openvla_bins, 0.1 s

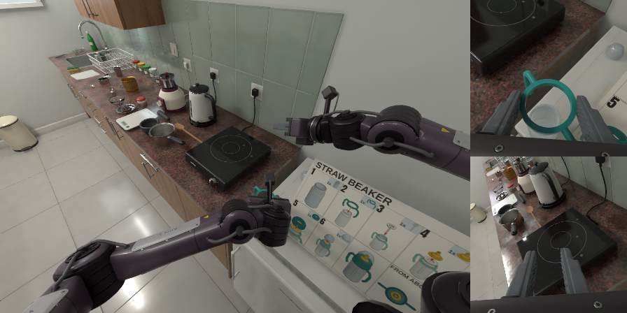R 143 -94 585, -48 -19 85, 87 -4 49, 28. L 98 132 606, 9 -6 99, 99 7 -8, 63. Base. Camera 699, 0 -73 -68

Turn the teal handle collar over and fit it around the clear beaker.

128 128 128 128 128 128 64 128 134 135 130 129 129 122 128 128 128
